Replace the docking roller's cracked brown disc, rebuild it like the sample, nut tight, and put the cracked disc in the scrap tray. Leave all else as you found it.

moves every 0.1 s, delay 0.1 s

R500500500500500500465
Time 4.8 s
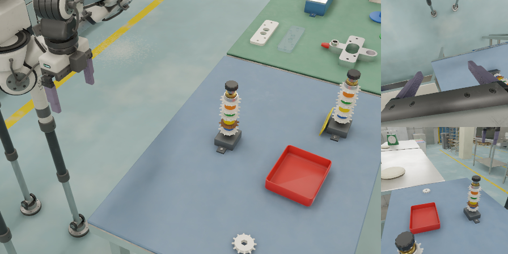C541 R434659466501600500547499588110e450633548

R504501502
R511502505500499500500
R523504510
R536506515500499500500
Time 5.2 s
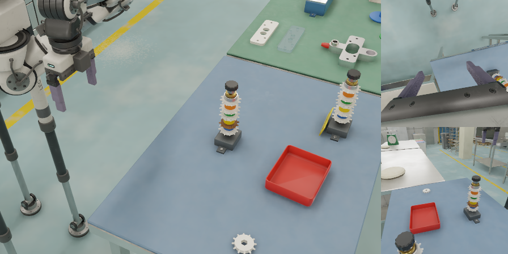C541 R437659467501600500547499588096e451634549

R546508519
R549509521500499500500e502518519
R550509522e499514519
R550509522500499499500e492503519
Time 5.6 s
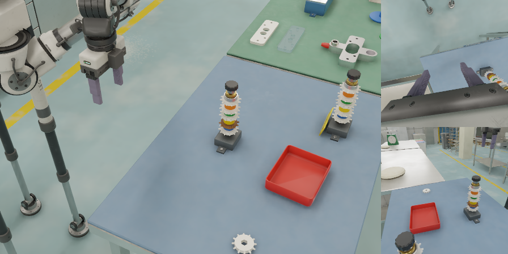C541 R456663475500600500546500589075e452642556

R551509522500499499500e493502516
R551508522500498499500e497505511
R550508521e497501508
R550509521e495497506
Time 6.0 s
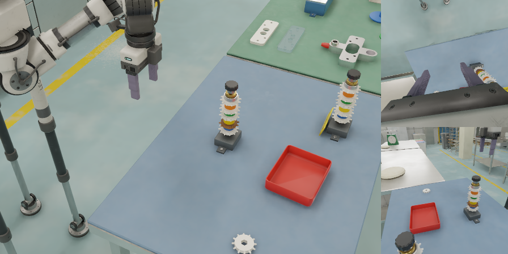C541 R476666484500600500544500590075e451644562

R550508522500499499500e499500502
R551509522e504506498
R551509521500499499500
R551509521500499499500
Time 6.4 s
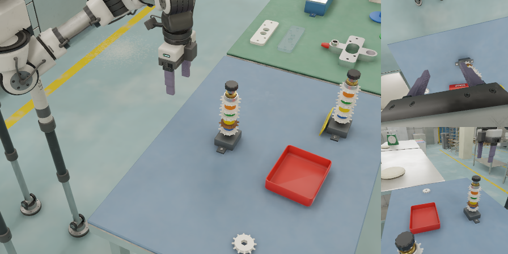C541 R497670493500600500543500590075e450645563

R550508520
R549508519500499499500
R540507516
R528505511
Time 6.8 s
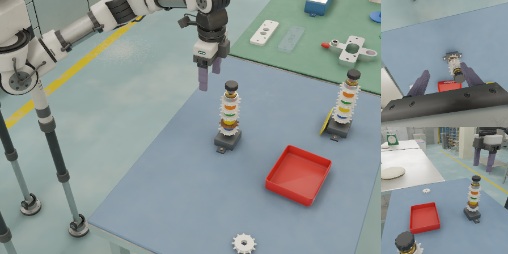C541 R517673502500600500542500591075e454648559

R515503505
R507501502
hold
hold
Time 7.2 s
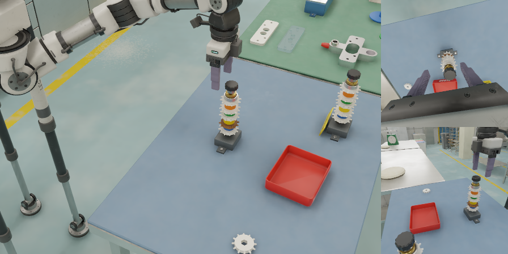C541 R522674504500600500542500591075e456649556

hold
hold
R503503499500501500485
R506508499500502500500
R511515499500503501500
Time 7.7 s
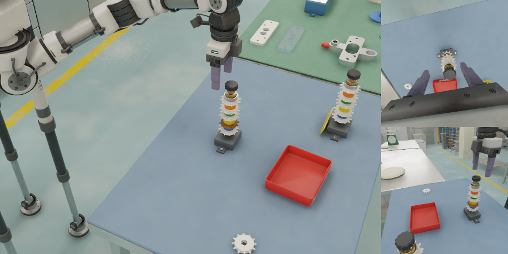C541 R523674504501600500542499591075e456649556

R514518499500504501500
R513516499500504500500
R509511499
R505505500500501500500
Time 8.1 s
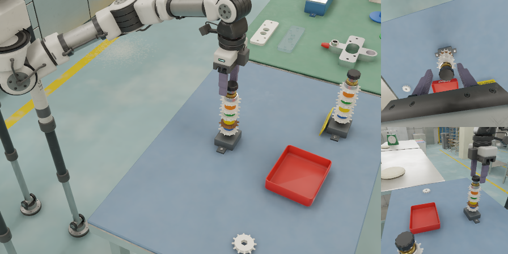C541 R527681504500600500546500589060e458652553

R502502500
hold
hold
R500500501500500500460
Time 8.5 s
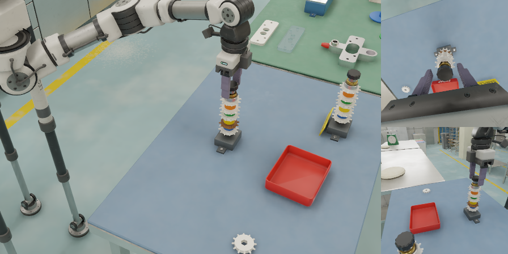C541 R529682503500600500547500588060e459653552

R500500501500500500460
R500500500500500500460
R500500500500500500460
R500500500500500500460
hold
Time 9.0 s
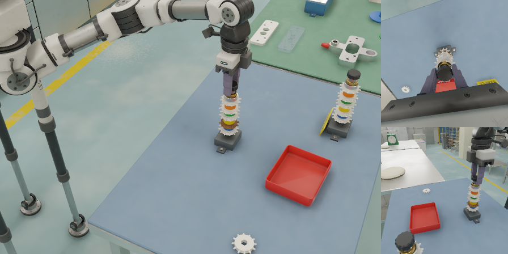C541 R529682504500600500547500588034e459653552

hold
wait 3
R500500500500490500500
R500500500500477500500
R500500500500460500500
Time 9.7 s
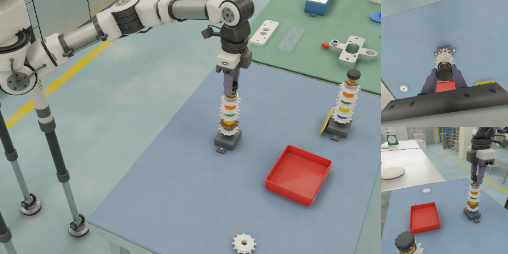C541 R529682504500600500540500592034e459653552

R500500500500448500500
R500500500500442500500
R500500500500441501500
R500500500500442501500
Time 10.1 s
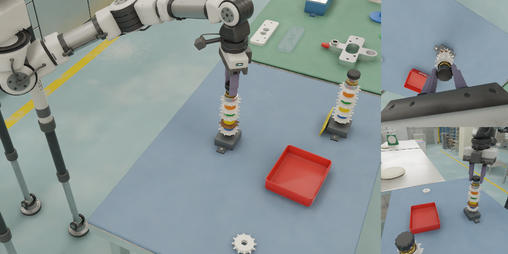C541 R529682503500600500470500595034e458652553

R500500501500442501500
R500500501500442501500
R500500501500441501500
R500500501500441501500
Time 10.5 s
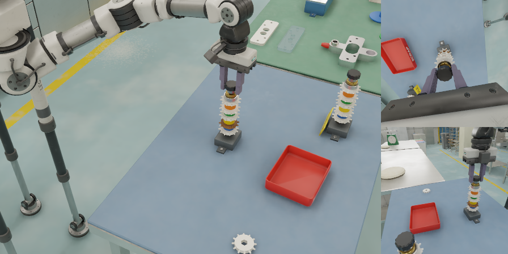C541 R529682503501600500410501544034e457650553

R499500501500441502500
R499500501500442502500
R499500501500442502500
R499500501499441502500
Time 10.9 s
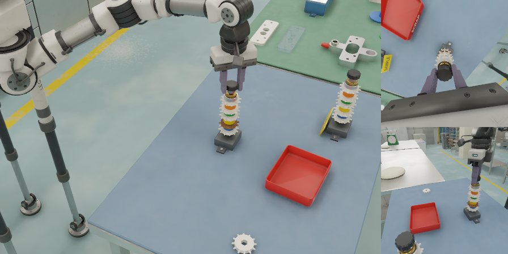C541 R529682503501600501407501464034e457647552

R498500501499441502500
R498500501499441502500
R498501501499442502500
R498501500499442502500
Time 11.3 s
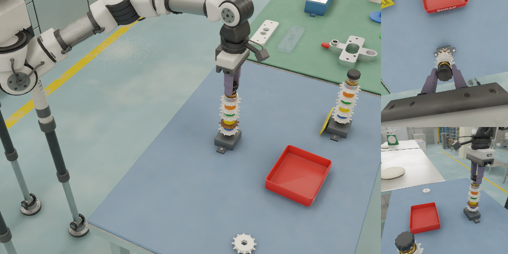C541 R529682503501600501463501407034e455644552

R498501500499442502500
R498501500499441501500
R498501500499441501500
R498501500499442501500e499500502
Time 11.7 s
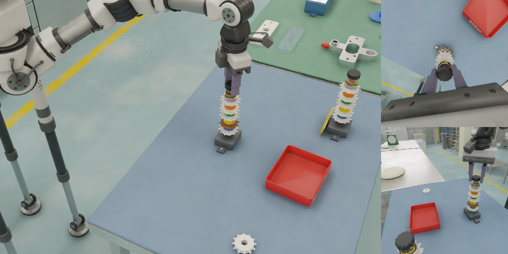C541 R529682504501600501543501410034e454642551

R498501500499442501500
R498501499499442501500e500502502
R498501499499442501500e501503502
R499501499499442501500
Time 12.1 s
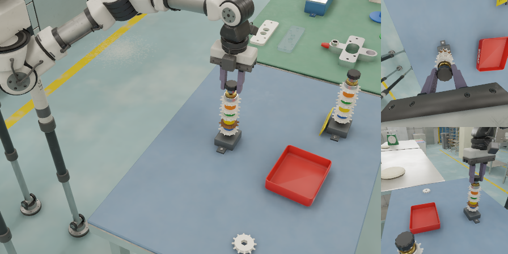C541 R529682504500600501595500469034e454641551

R499501499499443501500
R499501499499453501500
R499501499499467500512
R499501499499481500500
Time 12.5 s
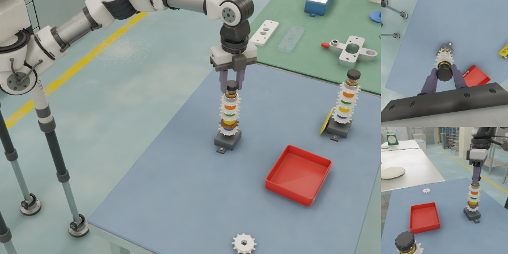C541 R529682504500600501592500539034e453639550

R499501499499490501500
R500501499
R500501499500501500500
R500500500500511500500
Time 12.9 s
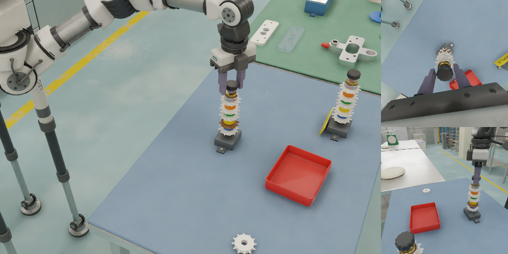C541 R529682504500600500586500551046e453639550

R500499500500523500500
R500500500499538500500
R500500499499550500500
R500500500500557500500
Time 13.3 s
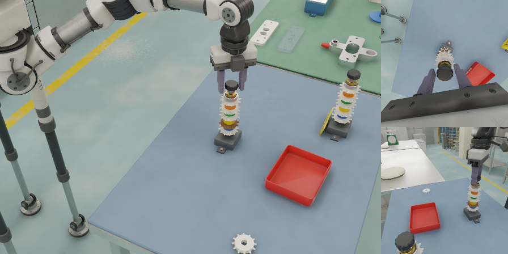C541 R529682504500600500599500515046e454640551

R500500500500558499500
R500500500500558499500
R500500500500558499500
R500500500500558500500
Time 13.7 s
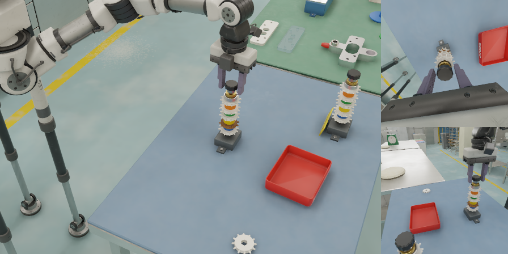C541 R529682504500600500579500438046e455643552

R500500500500558500500
R501500500500558500500
R500500500500559499500
R500500500500558499500
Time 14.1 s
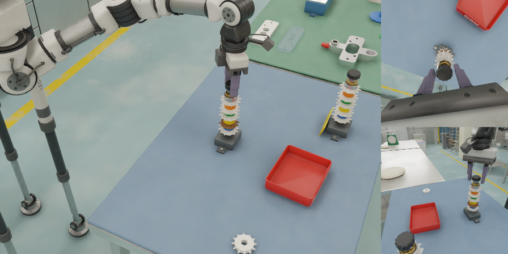C541 R529682503500600500509500400046e456646552

R500500500499558500500
R500500500500558500500
R500500500500558500500
R500500500500558499500
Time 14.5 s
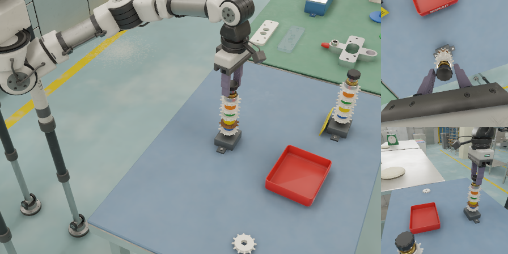C541 R529682503500600500433500426046e457649552

R500500500499558500500
R500500500500558500500
R500500500500558499500
R500500500500559499500
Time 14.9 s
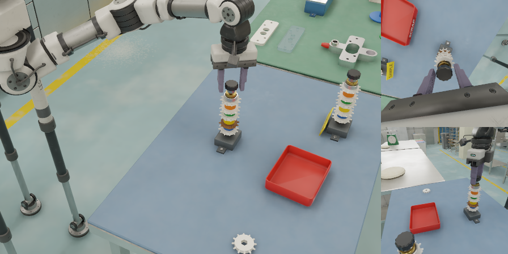C541 R529682503500600500400500497046e458651552

R500500501500558500500
R500501500500558500500
R500500499500558500500
R500500500500558499500
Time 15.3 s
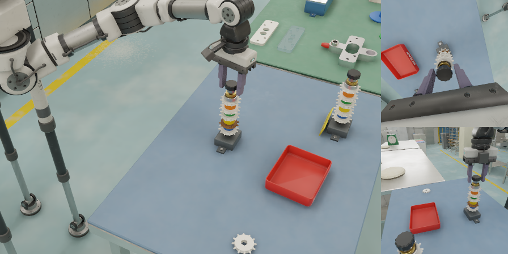C541 R529682503500600500430500571046e459653552

R500500500500558499500
R500500501500558500500
R500500500500557500500
R500500500500546500500
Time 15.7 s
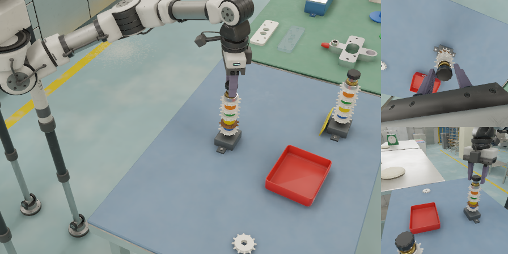C541 R529682504500600500504500600046e459654552

R500500500500533500460
R500500500500519500460
R500500500500510500460
R500500500500504500463
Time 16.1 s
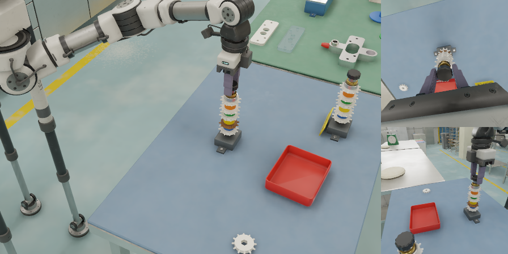C541 R529682503500600500544500590035e459655552

hold
hold
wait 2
R500500500500489500500
R500500500500476500500
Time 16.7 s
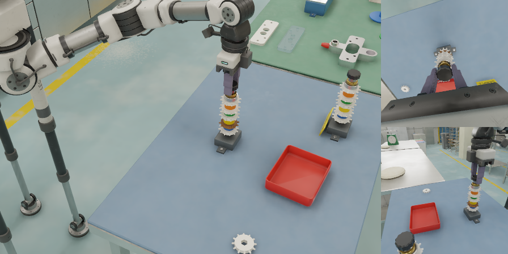C541 R529682503500600500546500589034e460655552

R500500500500461500500e497493501
R500500500500450500500e495488502
R500500500500443500500
R500500500500442501500
